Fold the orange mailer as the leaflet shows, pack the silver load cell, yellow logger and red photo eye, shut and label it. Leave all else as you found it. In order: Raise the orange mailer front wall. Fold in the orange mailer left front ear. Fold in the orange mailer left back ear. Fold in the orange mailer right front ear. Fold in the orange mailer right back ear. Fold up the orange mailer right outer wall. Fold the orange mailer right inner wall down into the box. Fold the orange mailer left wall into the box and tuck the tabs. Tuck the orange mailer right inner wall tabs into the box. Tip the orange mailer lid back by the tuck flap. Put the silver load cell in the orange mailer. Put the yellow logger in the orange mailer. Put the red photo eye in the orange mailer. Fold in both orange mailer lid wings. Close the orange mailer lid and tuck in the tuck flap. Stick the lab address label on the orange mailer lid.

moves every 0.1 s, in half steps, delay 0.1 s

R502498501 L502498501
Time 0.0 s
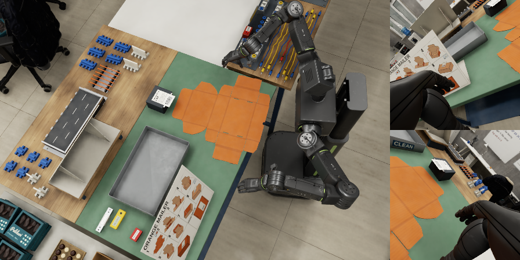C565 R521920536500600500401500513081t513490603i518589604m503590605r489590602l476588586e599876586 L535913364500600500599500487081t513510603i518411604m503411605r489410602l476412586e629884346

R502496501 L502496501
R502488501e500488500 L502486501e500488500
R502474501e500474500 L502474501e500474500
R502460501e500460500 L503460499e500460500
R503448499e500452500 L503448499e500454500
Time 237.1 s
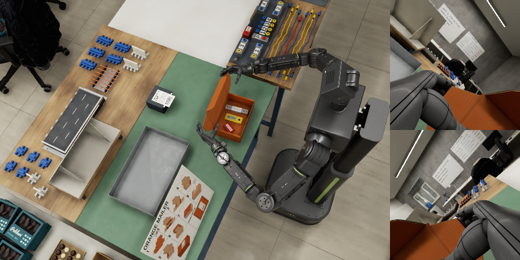C565 R514919515438500421421500562081t512489603i518589604m503590605r489590602l477588585e634914538 L487919450510500599599500490081t513510603i518412605m503410606r489410602l477412586e555915348

R518498426500508500500 L565498540500492500500i500498499
R519498444500522500500 L551498528500478500500
R508500456500532500500 L536498526500468500500
R494502469500536500500 L519504528500464500500i500497499
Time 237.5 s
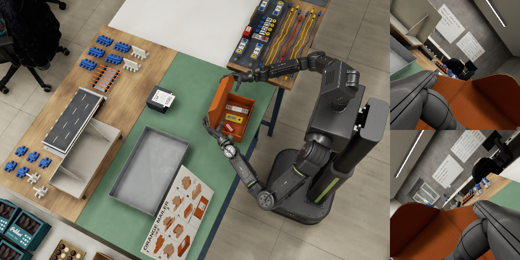C565 R515919504435500424424500565081t512489603i518589604m503590605r489590602l477588585e634918535 L496919457506500600600500494081t513510603i518413605m503410606r489410602l477412586e558919351

R489504478497540501500 L510504528502460501500i500496499
R488502480497540501500 L507502524503458499500e564562574
R491500479499542502500i500496501e488556409 L507500520503458499500
R491498479499544502500e482550404 L506500519503456499500
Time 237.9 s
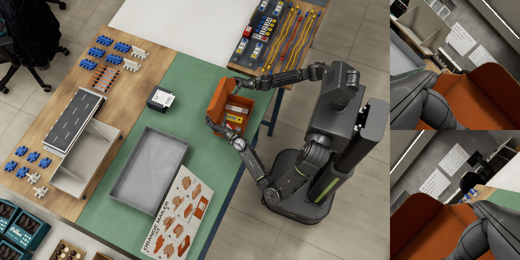C565 R513919500419501441441500581081t512489603i518592603m503590605r489590602l477588585e634928523 L497920462483501599599501517081t513510603i518409603m503410606r489410602l477412586e568930361

R490498481499542502500i499495502e480546400 L506500519502458501500i500502501
R489500483499540502500e476538402 L501500519500460500500
R488500484500538500500i499494502e474530406 L501500519500462500500i500503501
R488500484500536500500i500492503 L501500519501464498500i499504502
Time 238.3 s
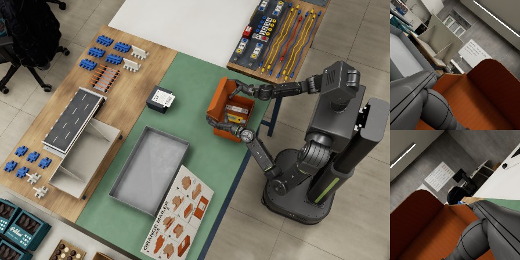C565 R511919498407500463463499593081t512489603i518593603m503590605r489590602l477588585e631935508 L497919464459500591591501541081t513511603i518407603m503410606r489410602l477412586e579937375

R486500483498532499500 L501500519501466498500i499505502
R486500483499528502500i500491503 L501500519500470500500i499506502
R488500484499522502500i500490504 L500500516502478501500i499508503
Ri499488504 L502500513
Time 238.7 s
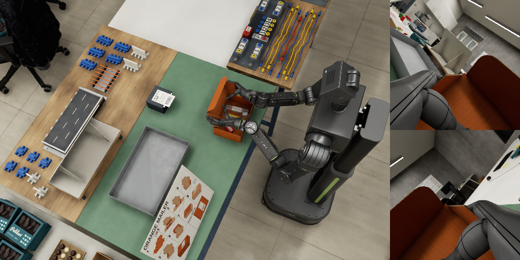C565 R509919497402500482482500598081t512489603i518594602m503590605r489590602l477588585e627938494 L496919467441501581581500559081t513511603i518406602m503410606r489410602l477412586e586939389

Li500511504l500502501
Ri499485505 L503500506500500500500i500513505
Ri500484505 Li499514505
Ri500483505 Li499515505
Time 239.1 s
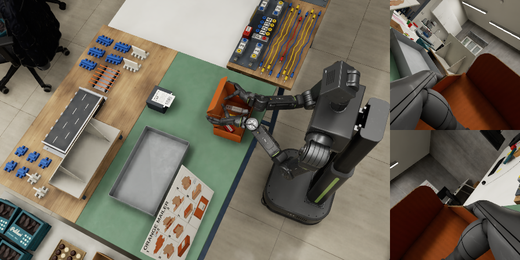C565 R508919497401499489489500599081t512489603i518594602m503590605r489591602l477588585e625939490 L496919467436500577577500564081t513511603i518405602m503410606r489410602l477413586e588939393

R507500488i500483505 L512498502i499516505
R525498479i499482505 L532498495i499517505
R545498472 L551498489i499518505
R555502466i499482505e547508494 L562502486i499518506
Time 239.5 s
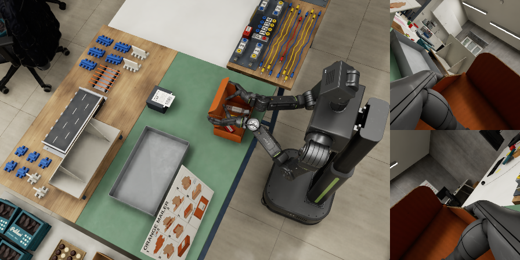C565 R511919496401499489489500599081t512489603i518592603m503590605r489591602l477588585e627939489 L498919466436500577577500564081t513511603i518406602m503410606r489410602l477412586e589940393

R558508466 L565508486i499519506l499502501
R555516466i498482505 L562516486i498520506
R552524467m500499500r500499500 L560522487501502498500i498522506r501503501e545502472
R550530468i498482504 L558530491i497522506m500502500r500504501l500500501e543502471
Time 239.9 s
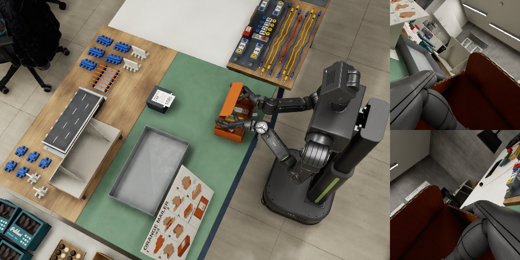C565 R521920492401499489489500599081t513490603i519591604m503592605r490592602l477588585e636940488 L509920462436500577577501564081t513511603i519407603m503409605r489407601l476414587e598941388

R544536469i497481504r500497501 L554536493i497522506r500506501e540500472
R539542471m500496500r500497501 L549544495i497522505m500504500
R534548475m499495501r500496501 L545548497i497522505m499505500r500506501l500498499
R530554478m499494501r500495501 L538554501i497522505m499506500r500506502e522498473
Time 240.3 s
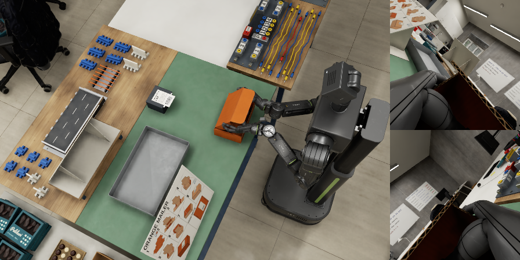C565 R530925488401499489489499599081t512489603i518590604m505594604r490593601l477588585e645941486 L517926458435500576576501565081t513511603i518409604m505406605r490408601l476414587e605941382

R522550480i498482504m498493501 L530548503i497521505m498508501e506498473
Ri498482504m498492502r500495501 L518532510m498508501
R495512488m498491502 L504510514e486500492
R482490495m498490502r500494502 L492490518m499507501r499504501e476502503
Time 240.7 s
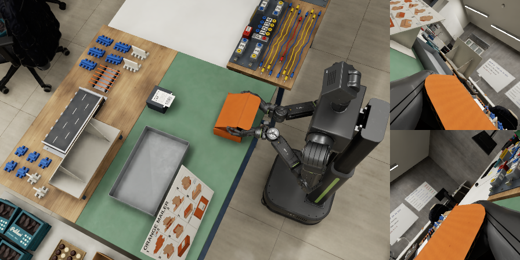C565 R534932487401499490490499599081t512489603i518590604m504594604r490592601l477588585e651940485 L522932456435500576576501565081t513511603i517411604m503408604r490411602l476412586e608940377

R475476500499494497500m499489502 L482476520m499508501e471502507
R471472502499490497500 L479472518500510500500m500508502
R475474504498486499500m500488502 L479474514500514500500i499519504
R480480507498484499500i499482504m500488502 L479480509500516500500r501502501
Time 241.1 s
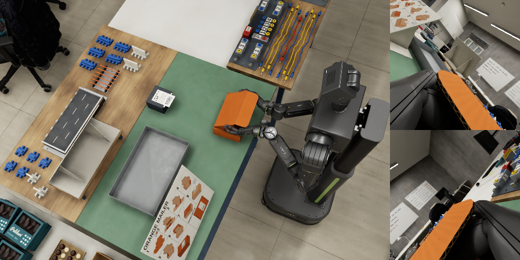C565 R531928489401500488488499599081t512489603i517589604m502593604r489590602l477588585e649940486 L518928457436500577577500564081t513510603i517412605m502410604r489412602l476412586e604941377

R489484512498482499500i499484504m501488502 L484484500500518500500r501501501
R500488516500480500500m501488502 L490488490500518500500i499515503
R515490527499478502500i499487502m502490502e527490547 L493490471500522500500i500512502m502504501r500499500e482492445
R531490544499472502500i499491501r500499500e550484555 L493490446500528500500i500508502m501502501r500498499e492484423
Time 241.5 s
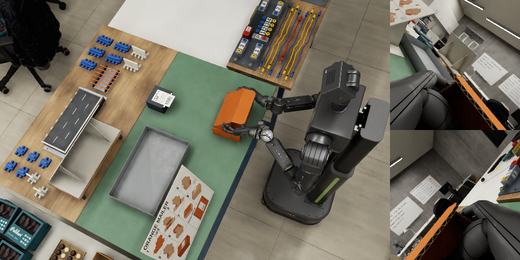C565 R530925492402500479479500598081t513490603i517582606m502586606r489587603l477588585e649940492 L515926456443500582582500557080t513510603i516421607m503415606r490413603l476412586e600940374

R548490565500466500500i500497500r500503499e571470571 L489490416500534500500i501502501m501497500r500497499e496474395
R565488590500460500500i501509498m500506499r500504499e587452596 L484488388500540500500i501490498m500495499e493454368
R560470581510458499500i501516497m500508499e576430628 L479490397499544502500i501486497m500495499e476444368
R538440539529458493500i501515496m500508499e534404662 L473500437496544503500i501486496e449446397
